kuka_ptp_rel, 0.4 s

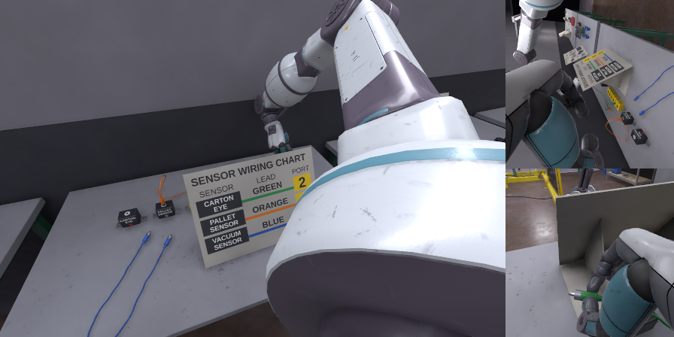R joints -21 116 -17 77 -31 94 56, 322 -728 145, -53 -7 -85, -20 98 5, 1, tips 26 41 133, 28 69 136, 9 55 80. L joints 100 59 -73 100 -39 69 55, 665 147 371, 42 -64 -64, 80 60 -6, 15, tips 24 -33 133, 26 -83 135, 9 -54 93. Torso joints 513. Base. Head -61 39. Camera 133 -75 646, 38 -68 -63, -87 -48 0

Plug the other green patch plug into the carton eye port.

R: PTP_REL {A1 -0.11, A2 -0.32, A3 9.83, A4 0.14, A5 6.56, A6 2.20, A7 -4.77}
R: GRIP(0.0)
R: SET_thumb({thumb_x -0.2, thumb_y 2.4, thumb_z -1.1})
R: SET_index({index_x 0.0, index_y -2.3, index_z -1.2})
L: PTP_REL {A1 0.02, A2 -0.04, A3 -0.05, A4 0.17, A5 -0.10, A6 -0.15, A7 0.15}
L: GRIP(15.2)
